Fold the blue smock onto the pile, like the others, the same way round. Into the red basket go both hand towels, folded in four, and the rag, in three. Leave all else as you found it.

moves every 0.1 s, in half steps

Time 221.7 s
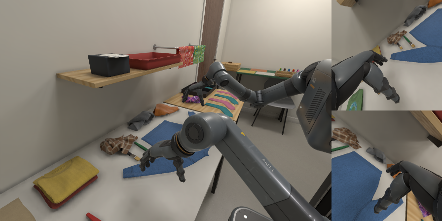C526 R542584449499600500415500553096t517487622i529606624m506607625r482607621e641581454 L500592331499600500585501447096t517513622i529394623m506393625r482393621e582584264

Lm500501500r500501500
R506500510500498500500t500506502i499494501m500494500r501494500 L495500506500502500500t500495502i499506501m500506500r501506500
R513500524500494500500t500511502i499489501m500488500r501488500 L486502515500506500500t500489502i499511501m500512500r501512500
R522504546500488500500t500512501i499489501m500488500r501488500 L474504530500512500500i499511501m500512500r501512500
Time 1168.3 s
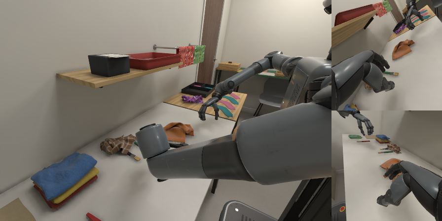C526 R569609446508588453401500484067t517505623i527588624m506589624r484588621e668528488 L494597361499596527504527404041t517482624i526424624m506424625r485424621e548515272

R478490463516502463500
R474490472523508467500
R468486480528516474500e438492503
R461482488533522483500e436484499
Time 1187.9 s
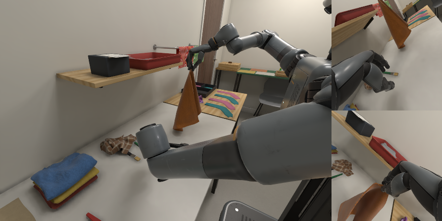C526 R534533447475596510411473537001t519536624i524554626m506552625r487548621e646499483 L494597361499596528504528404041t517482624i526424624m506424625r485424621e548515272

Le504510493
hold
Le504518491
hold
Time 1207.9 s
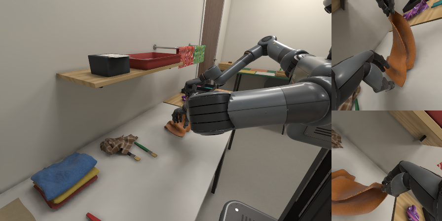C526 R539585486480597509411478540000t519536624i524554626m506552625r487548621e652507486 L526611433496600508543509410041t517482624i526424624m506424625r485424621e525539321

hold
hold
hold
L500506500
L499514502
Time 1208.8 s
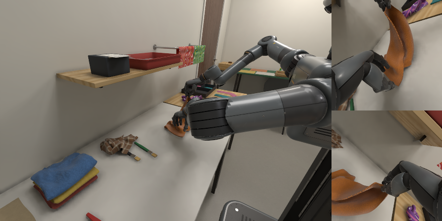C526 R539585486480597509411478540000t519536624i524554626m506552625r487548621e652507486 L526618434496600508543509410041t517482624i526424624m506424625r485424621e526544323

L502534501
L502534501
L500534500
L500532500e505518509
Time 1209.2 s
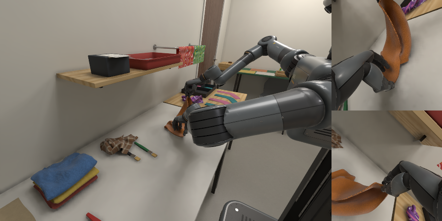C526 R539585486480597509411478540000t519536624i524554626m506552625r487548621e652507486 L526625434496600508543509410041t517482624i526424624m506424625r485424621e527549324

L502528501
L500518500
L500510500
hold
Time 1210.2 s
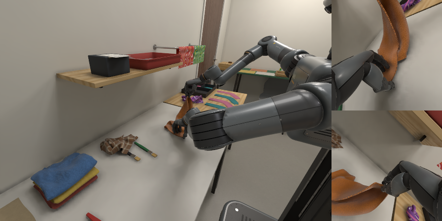C526 R539585486479597509411478540000t519536624i524554626m506552625r487548621e652507486 L526630434496600508543509410041t517482624i526424624m506424625r485424621e528552325

L501508498
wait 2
Lt500501500
hold
R500500500
hold
L500506500498500499500t500496500i500504500m500506499r500504500
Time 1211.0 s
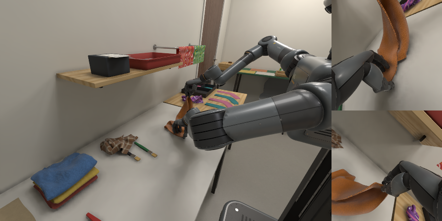C526 R539585486479597509411477540000t519536624i524554626m506552625r487548621e652507486 L526630434496600508543509410041t517482623i526424624m506424625r485424621e528552325

L500506500496500498500
L500506500495500497500t500495500m500505500r500504500
L498506499i500504500m500504500r500504500
L497506501498500499500t501495500m500504500r500504500
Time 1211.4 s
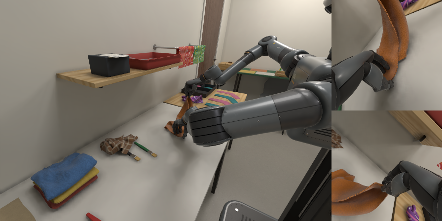C526 R539585486479597509411478540000t519536624i524554626m506552625r487548621e652507486 L526630435498600505543505410032t516479624i526429624m506431624r485429621e527550326

Lt500496500i500504500m500505500r500504500
Lt500495500i500504500m500504500r500504500
L501508498t500495500m500504500r500504500
Lt500495500i500504500m500504500r500504500
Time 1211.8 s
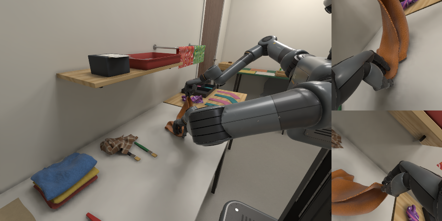C526 R539585486479597509411477540000t519536624i524554626m506552625r487548621e652507486 L526630435498600505543505410024t516475624i525433624m506435624r486434621e527550327

Lt500495500i500504500m500504500r500504500
Lt500495499m500504500r500504500
Lt500494499i500504500m500504500r500504500
Lt500495500i500504500m500504500r500504500
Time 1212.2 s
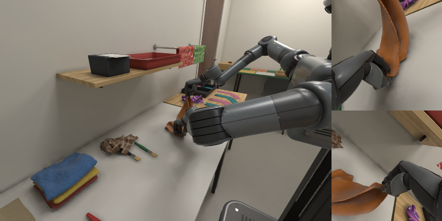C526 R539585486479597509411478540000t519536624i524554626m506552625r487548621e652507486 L526630435498600505543506410014t516469623i525437624m506440624r486439621e527550327

L500506496i500504500m500504500r500504500
L500508496t500497500i500504500m500504500r500504500
Lt500495500i500504500m500504500r500504500
Li500504500m500504500r500504500
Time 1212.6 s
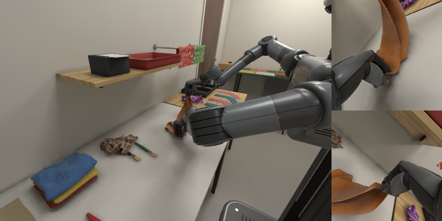C526 R539585486479597509411478540000t519536624i524554626m506552625r487548621e652507486 L526630435498600505543506410005t517464624i525441625m506444624r487444621e527550327

Lt500496500i500505500m500504500r500504500
Lt500495500i500505500m500504500r500504500
Lt500495500i500505500m500504500r500504500
Lt500494500i499506500m500505500r500504500
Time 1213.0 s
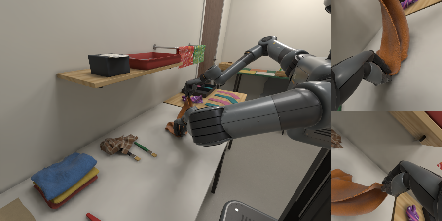C526 R539585486479597509411477540000t519536624i524554626m506552625r487548621e652507486 L526630435498600505543506410000t516462625i524445625m506447625r487449621e527550327

Lt501494499i499507499m500501500r500504500
Lm500502499r500503500
Lt503478492i499512495m500507497
Lt505464483i498521490m500511494
R502498501500498500500 L501504494t507454474i498527486m500515492
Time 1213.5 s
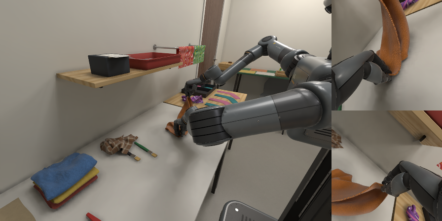C526 R539585486479597509411478540000t519536624i524554626m506552625r487548621e652507486 L526630435498600505543506410000t516461624i524447626m506448625r487452621e527550327

R504492500 L500490491500498500500
R508486497500496500500 L498470490502496501500t508457475
R514478494500494500500 L496450489504496502500
R517474493500494500500 L495438487505496503500
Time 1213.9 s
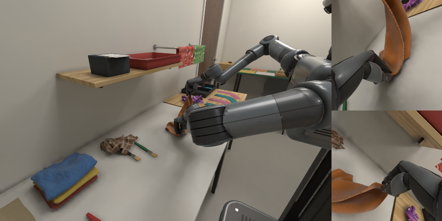C526 R541582485479597509410477538000t519536624i524554626m506552625r487548621e656506486 L526624433497600506545507411000t515459624i524447626m506448625r487452621e527548323

R517472493499496502500 L495436487505496503500
R516474490497496501500 L493438483505496503500e494460472
R516474490496496503500 L491438482505494503500e495462473
R515476492496496503500 L490440479506492501500
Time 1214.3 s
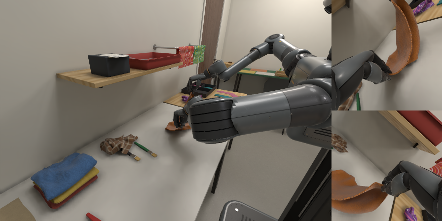C526 R544577483478597506409477535000t519536624i524554626m506552625r487548621e662504485 L524611430494599511548512413000t515459624i524446626m506448625r487452621e525540317

R514476489496496503500 L491440478506492501500
R514474489496496503500 L490442475506494501500
R514474489 L490442475506494501500
R514474489497496501500 L490442475504492500500
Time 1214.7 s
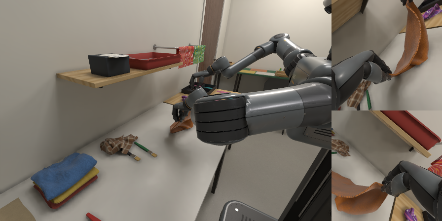C526 R547571481475597504409476533000t519536624i524554626m506552625r487548621e667504484 L522598425493599515553517417000t515459624i524446626m506448625r487452621e526535309

R514474489496496503500 L489440477506492501500e504464469
R513474491 L490440479506492501500
R515474492496498503500 L494440481506492501500
R513472491 L495438482506494501500
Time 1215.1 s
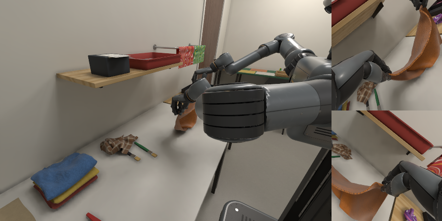C526 R550565479474596501409475532000t519536624i524554626m506552625r487548621e673503482 L520585420492598520558521421000t515458624i524446626m506448625r487452621e528528302

R513472491499496502500 L497438483505494498500
R512472488499496502500 L496438485505494498500
R512472490498498504500 L495436487507496499500
R512472490498498504500 L496438485507496499500e515466474
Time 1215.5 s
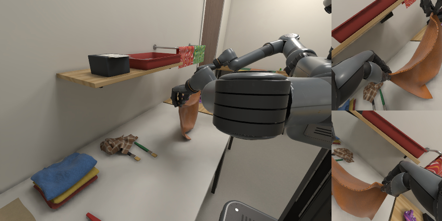C526 R553560477472596499409473531000t519536624i524554626m506552625r487548621e678504481 L519571417492597524561524424000t515458624i524446626m506448625r487452621e530522296

R512474490496496503500 L498436486504494500500e514462480
R512474488 L499436488504494500500
R512472490498498504500 L500436491507496499500
R510476494498498504500 L498444490507496499500
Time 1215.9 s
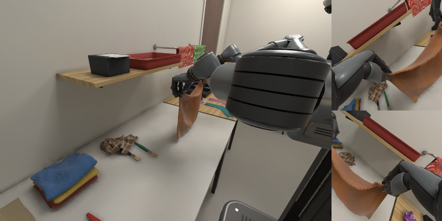C526 R556554474470595497409472529000t519536624i524554626m506552625r487548621e682505479 L519557414491596528564527428000t515458624i524446626m506448625r487452621e533515292

R508480493 L500456491504496500500
R504488496 L500474496
R501496498 L500488500
hold
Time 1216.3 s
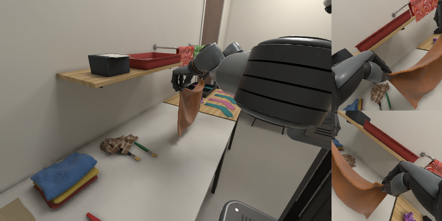C526 R557551473469595496409471529000t519536624i524554626m506552625r487548621e684505478 L519551413491595530565529430000t515458624i524446626m506448625r487452621e535513290

R500500500500498500500
hold
hold
hold
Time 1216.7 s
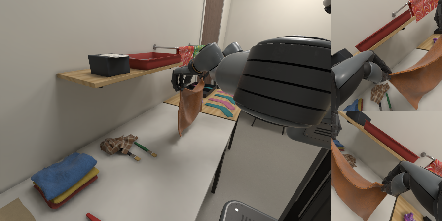C526 R557551473469595496408471528000t519536624i524554626m506552625r487548621e684505478 L519551413491595530565529430000t515458624i524446626m506448625r487452621e535513290

hold
hold
hold
hold
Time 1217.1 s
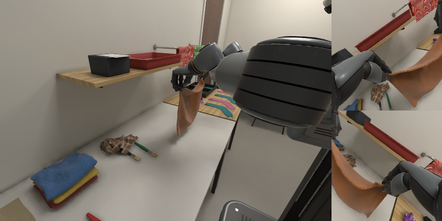C526 R557551473469595496408471528000t519536624i524554626m506552625r487548621e684505478 L519551414491595530565529430000t515458624i524446626m506448625r487452621e535513290

hold
hold
hold
hold
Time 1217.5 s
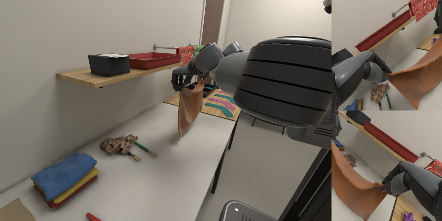C526 R557551473469595496408471528000t519536624i524554626m506552625r487548621e684505478 L519551414491595530565529430000t515458624i524446626m506448625r487452621e535513290

hold
hold
hold
hold
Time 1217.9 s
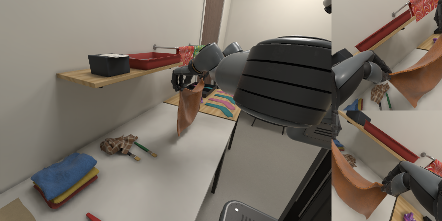C526 R557551473469595496408471528000t519536624i524554626m506552625r487548621e684505478 L519551413491595530565529430000t515458624i524446626m506448625r487452621e535513290

hold
hold
hold
hold
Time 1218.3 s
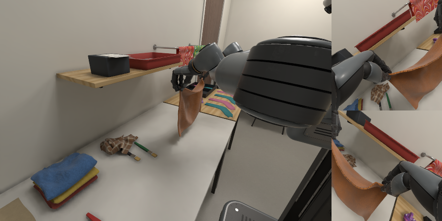C526 R557551473469595496408471528000t519536624i524554626m506552625r487548621e684505478 L519551414491595530565529430000t515458624i524446626m506448625r487452621e535513290

hold
hold
hold
hold
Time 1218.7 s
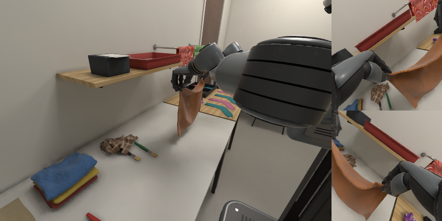C526 R557551473469595496408471528000t519536624i524555626m506552625r487548621e684505478 L519551414491595530565529430000t515458624i524446626m506448625r487452621e535513290

hold
hold
hold
R501506498 L500506496
R504512497498500499500 L501512494
